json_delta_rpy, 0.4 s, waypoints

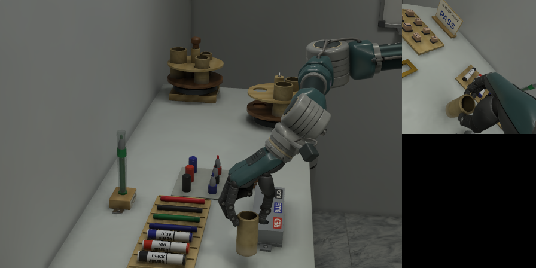R 547 238 107, 0 -1 -100, 97 25 0, 35, tips 15 21 124, 24 71 125, 6 70 125, -9 40 61, -21 39 55. Base. Camera 496 1391 723, 12 -92 -36, -99 -13 2

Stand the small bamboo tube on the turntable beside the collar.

{"arm": {"position": {"x": 0.5, "y": -47.3, "z": 81.1}, "rotation": {"roll": 0.0, "pitch": 0.0, "yaw": -6.7}, "grip": 0.20, "thumb": {"thumb_x": 1.4, "thumb_y": 23.6, "thumb_z": -6.0}, "index": {"index_x": -1.3, "index_y": -11.6, "index_z": -2.9}, "middle": {"middle_x": -0.3, "middle_y": -10.6, "middle_z": -3.2}, "ring": {"ring_x": 0.0, "ring_y": 0.0, "ring_z": -3.4}, "little": {"little_x": -0.1, "little_y": 1.1, "little_z": -2.3}}, "base": {"forward": 0.0, "left": -0.1, "turn_left": 0.0}}
